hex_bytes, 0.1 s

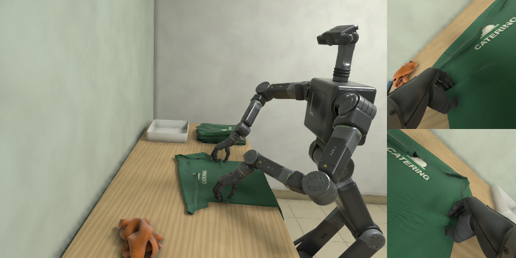R 191 663 1571, -3 100 0, -100 -3 4, 29, tips 16 29 123, 21 71 124, 4 75 125, -13 73 121, -27 75 110. L 174 663 1164, -3 100 0, 100 3 -4, 30, tips 16 -29 123, 21 -72 125, 4 -75 125, -13 -74 122, -28 -76 109. Base. Camera 678, 1 29 96, 100 -5 0

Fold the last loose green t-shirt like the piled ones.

800807805800800800CF97F97D58058008008008008008008007EA8008007E5800800800800800800800D0B7F882D80D800800800800800800800813800800811800800800800
